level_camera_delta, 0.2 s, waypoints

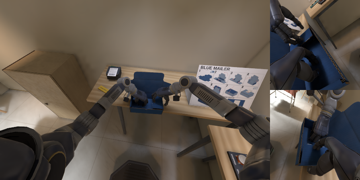R 170 576 394, 3 100 -9, -88 7 47, 61, tips 15 10 125, 23 84 125, 7 89 125, -10 40 66, -22 39 60. L 44 649 425, 1 100 0, -99 1 10, 16, tips 15 -33 123, 23 -63 125, 6 -64 125, -10 -40 65, -22 -39 59. Base. Camera 666, 0 75 66, 100 0 0

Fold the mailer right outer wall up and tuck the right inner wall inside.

R502510502506487507505t500499500i500501500m500503500r500500500l500500500 L497509499500499501505t500504501i500498501m500500500r500500500l500500500 B501500500
